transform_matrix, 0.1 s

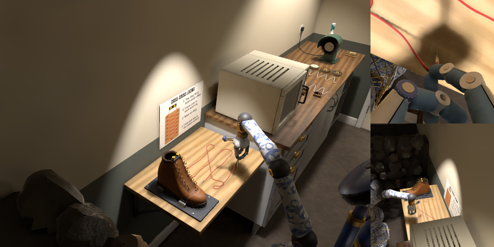R 502 -291 904, 0 0 -100, -14 -99 0, 10, tips 0 27 99, 6 0 146, -6 1 146. Base. Camera 121 1125 2038, 38 -75 -54, -87 -48 5
matrix: 0.990 -0.144 -0.005 0.502 -0.144 -0.990 -0.003 -0.291 -0.004 0.004 -1.000 0.904; gripper: 0.010; thumb: 0.000 0.027 0.099; index: 0.006 0.000 0.146; middle: -0.006 0.001 0.146
base: 0.000 0.000 0.000

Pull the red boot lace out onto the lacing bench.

gripper: 0.000; thumb: 0.000 0.028 0.101; index: -0.001 -0.001 0.142; middle: 0.001 0.000 0.142
